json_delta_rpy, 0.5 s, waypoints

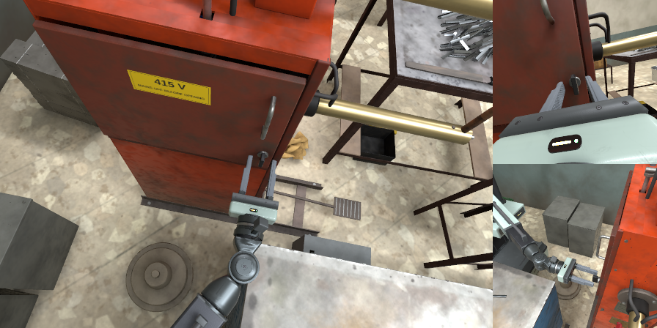R 884 -328 801, 100 -1 1, -1 -100 3, 50. Camera 560 -268 1521, 40 -3 -92, 17 -98 11

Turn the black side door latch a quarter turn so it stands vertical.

{"arm": {"position": {"x": -70.8, "y": -0.3, "z": -0.2}, "rotation": {"roll": 0.0, "pitch": -0.1, "yaw": 0.0}}}
